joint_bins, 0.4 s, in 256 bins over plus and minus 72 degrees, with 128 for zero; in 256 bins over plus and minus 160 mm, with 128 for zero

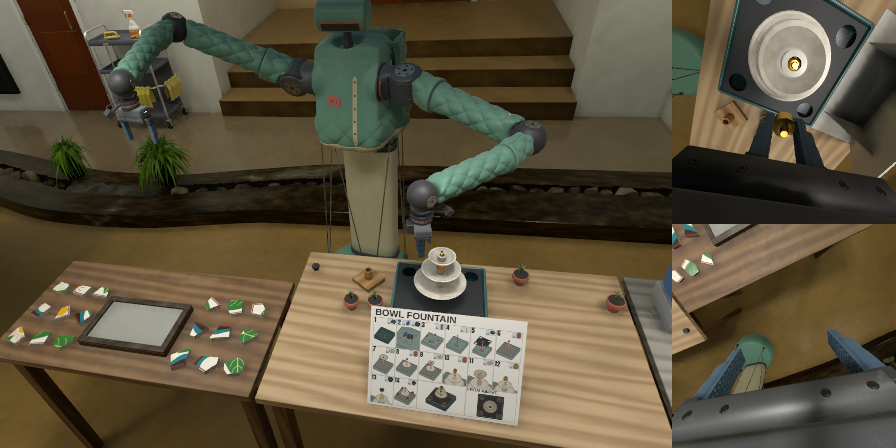R joints -23 119 23 99 116 -83 19, 700 -577 543, 0 0 -100, 0 -100 0, 110. L joints 73 66 -73 103 -97 92 145, 752 468 297, 0 0 -100, 94 35 0, 26. Torso joints 805. Base. Camera 1815 703 1263, -71 -34 -62, -37 92 -9

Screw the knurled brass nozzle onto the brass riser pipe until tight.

128 128 128 128 128 128 128 255 127 136 130 128 130 129 126 37 128 128 128 128
